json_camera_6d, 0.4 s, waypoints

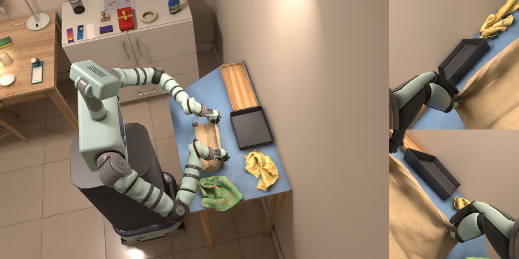R 133 145 1741, 18 49 85, 97 -25 -6, 0, tips 13 35 102, 18 47 104, 3 48 104. L 106 -39 1855, 18 50 85, -97 26 6, 0, tips 13 -35 103, 18 -46 104, 4 -47 104. Base. Camera 1616, -9 -52 -85
{"right": {"position": [0.133, 0.145, 1.741], "rotation": [-0.188, -0.834, 0.519, 0.966, -0.253, -0.057], "gripper": 0.000, "thumb": [0.013, 0.035, 0.102], "index": [0.018, 0.047, 0.104], "middle": [0.003, 0.048, 0.104]}, "left": {"position": [0.106, -0.039, 1.855], "rotation": [0.188, 0.829, -0.526, -0.965, 0.256, 0.057], "gripper": 0.000, "thumb": [0.013, -0.035, 0.103], "index": [0.018, -0.046, 0.104], "middle": [0.004, -0.047, 0.104]}, "base": [0.000, 0.000, 0.000]}

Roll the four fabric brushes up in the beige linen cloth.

{"right": {"position": [0.111, 0.143, 1.730], "rotation": [-0.188, -0.831, 0.524, 0.945, -0.298, -0.133], "gripper": 0.000, "thumb": [0.013, 0.037, 0.102], "index": [0.018, 0.045, 0.103], "middle": [0.003, 0.048, 0.104]}, "left": {"position": [0.086, -0.041, 1.845], "rotation": [0.188, 0.829, -0.526, -0.949, 0.292, 0.122], "gripper": 0.000, "thumb": [0.013, -0.039, 0.101], "index": [0.018, -0.043, 0.103], "middle": [0.004, -0.047, 0.104]}, "base": [0.000, 0.000, 0.000]}
